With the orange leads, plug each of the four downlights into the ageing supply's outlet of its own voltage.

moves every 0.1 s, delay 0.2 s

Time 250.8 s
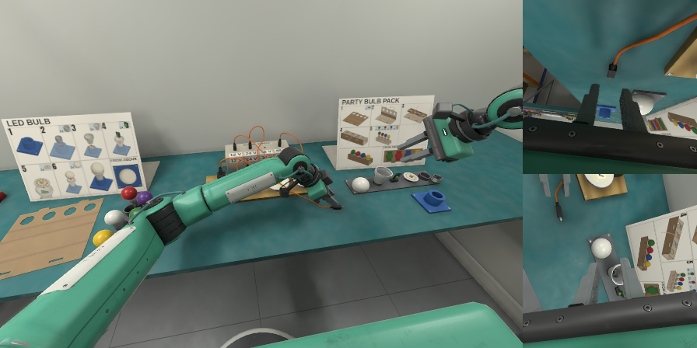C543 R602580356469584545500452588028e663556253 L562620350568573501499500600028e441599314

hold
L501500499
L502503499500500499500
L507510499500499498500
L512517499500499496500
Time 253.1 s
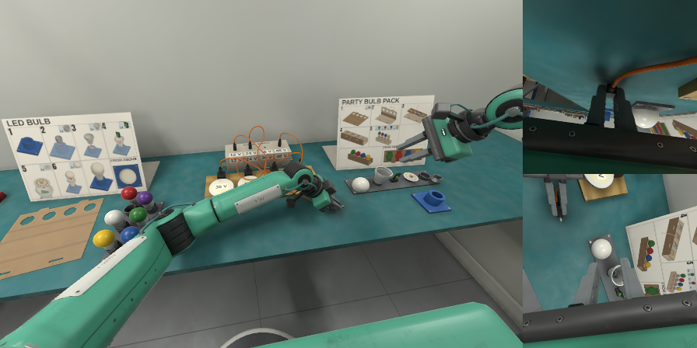C543 R602580356469584545500452588028e663556253 L570629350574568501498500600011e446606310

L484469515512505508500
L474475526519509513500
L465482535524512517500
L461485540526514520500
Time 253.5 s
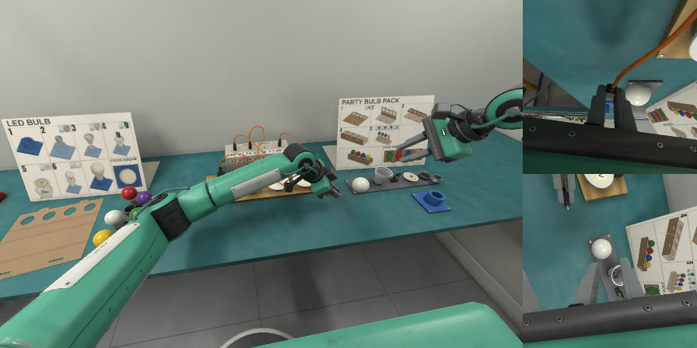C543 R602580356469584545500452588028e663556253 L563615357565575509507483598011e443592316

L460485541525515522500
L460485540524515523500
L460485540523516524500
L460485540521516525500
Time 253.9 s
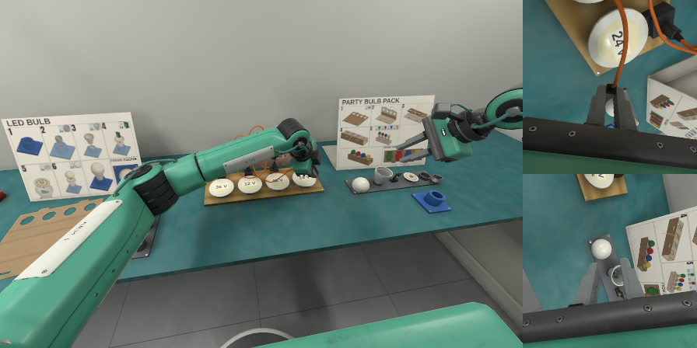C543 R602580356469584545500452588028e664556253 L546609375543586527538455581011e439574321

L459484541520516527500
L459483540519516528500
L459482540517516529500
L460483539515516529500e507478500
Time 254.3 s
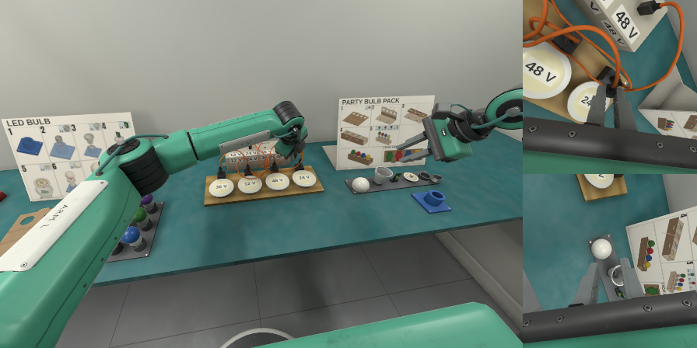C543 R602580356469584545500452588028e664556253 L529603394516587547574458552011e438559322

L461483539514515530500e508482499
L466489534512512527500
L472496527509510523500
L482507516505506515500
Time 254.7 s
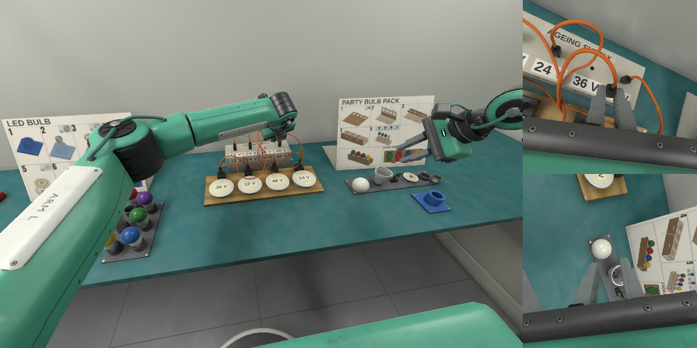C543 R602580356469584545500452588028e664556253 L512597411492577563595487527011e440550322

L491515507503503507500
L497514501
L499506499
L499501498
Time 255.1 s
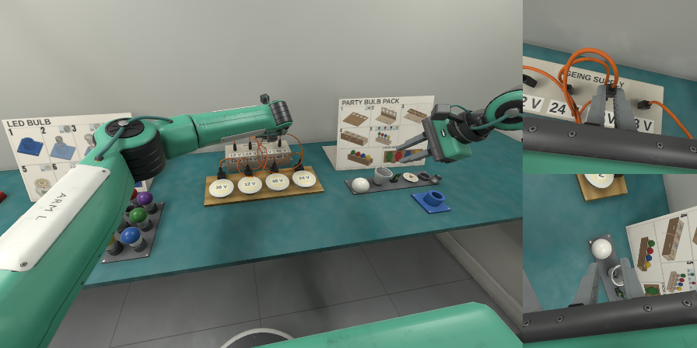C543 R602580356469584545500452588028e664556253 L507602416485572568598501521011e442551322

hold
hold
L499502499
L499506499
L499511498
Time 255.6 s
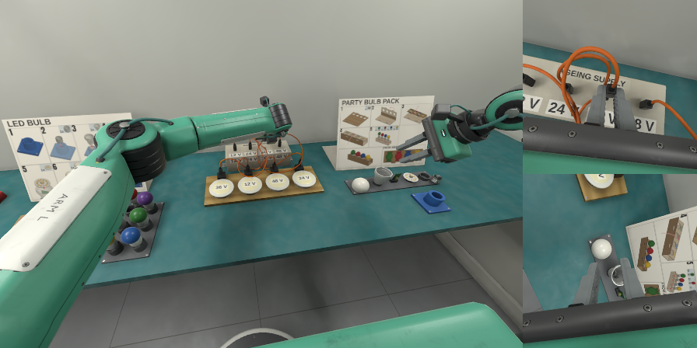C543 R602580356469584545500452588028e664556253 L507602416485572568598500521011e442552322

L499514498
L499514499
L500512499
L500510498
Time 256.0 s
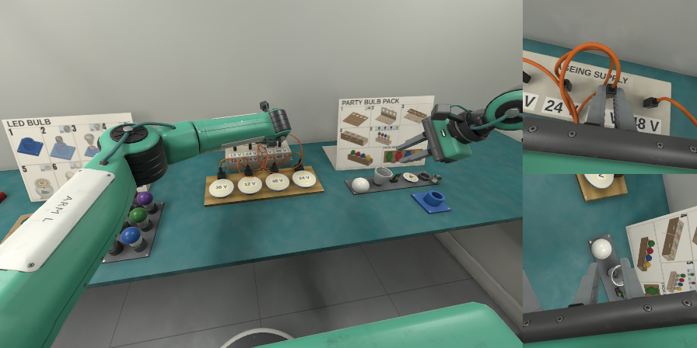C543 R602580356469584545500452588028e664556253 L507607416485572568598500521011e442554322

L500509498
L500512498
R499499499 L500514498
L500513498
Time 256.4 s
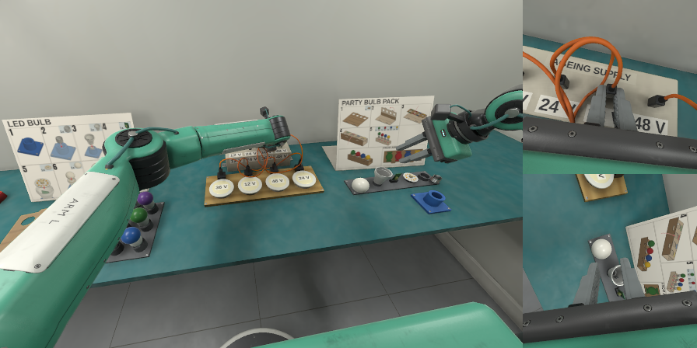C543 R602580356469584546500452588028e664556253 L507612416485571569598500521011e442557322

L500514498
hold
hold
L500510498
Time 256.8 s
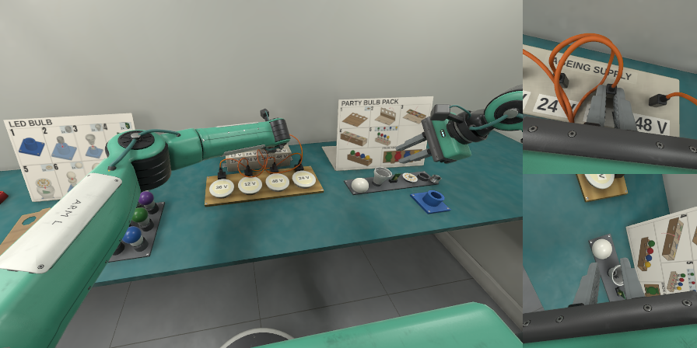C543 R602580357469583546500452588028e664556254 L507612417485570570598500521011e443558323

L499507498
L499503498
L500500498
L500498498
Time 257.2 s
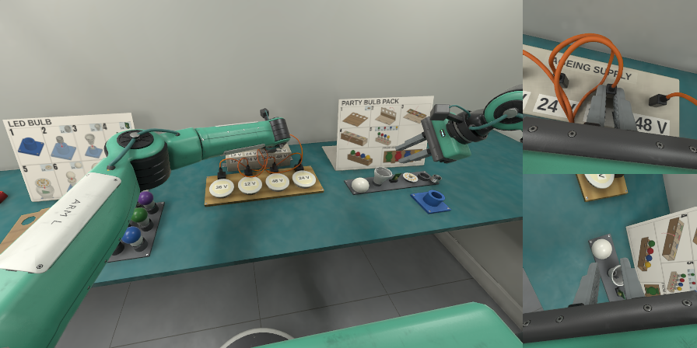C543 R602580357469584545500452588028e664556253 L507612416485571569598500521011e442557322

L500497498
hold
hold
L500497498500500500517
hold
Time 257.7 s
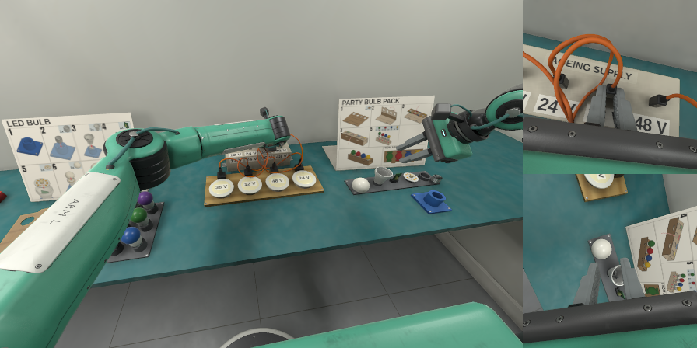C543 R602580356469584545500452588028e664556252 L507612416485572568598500521011e442557322

hold
hold
hold
hold
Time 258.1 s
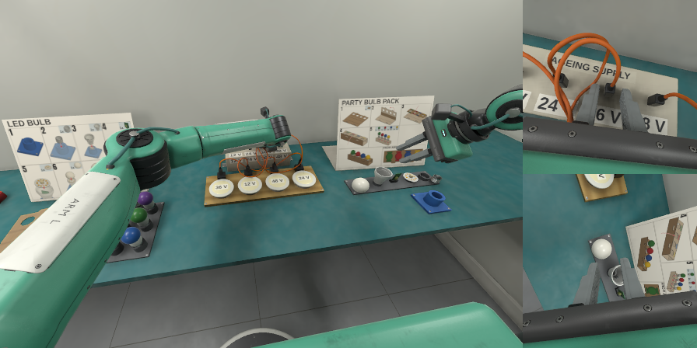C543 R602580356469584545500452588028e664556253 L507612416485572568598501521028e443556322

L499498498
L499497497
L500491494
L501481488
L501472481
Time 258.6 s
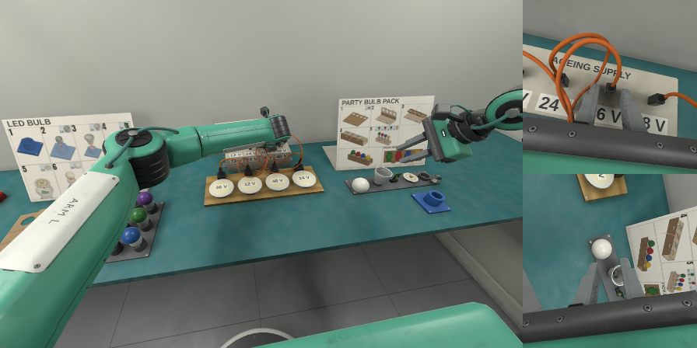C543 R602580356469584545500452588028e664556253 L507611415485572568598501521028e442556322

L501466475
L495467468499500499500
L486471460497500499500e470482496
L477475454496500499500e463484494
